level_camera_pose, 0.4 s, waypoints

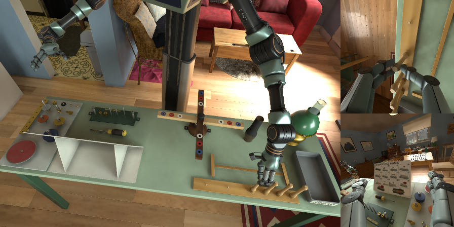R -551 598 802, 34 7 -94, -93 17 -32, 126, tips 0 -75 146, 12 74 147, -12 74 147. L 419 792 321, -4 93 -37, 11 37 92, 10, tips 0 15 145, 12 -12 146, -12 -12 146. Base. Camera 916, 4 76 64, 100 -5 0
R362649450534507406407517468126t500500500i500500500m500500500 L605698330496593463511537592010t500500500i500500500m500500500 B500500500

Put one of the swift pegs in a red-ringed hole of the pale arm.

L605695330496593463510537592000t500490496i500507498m500506497
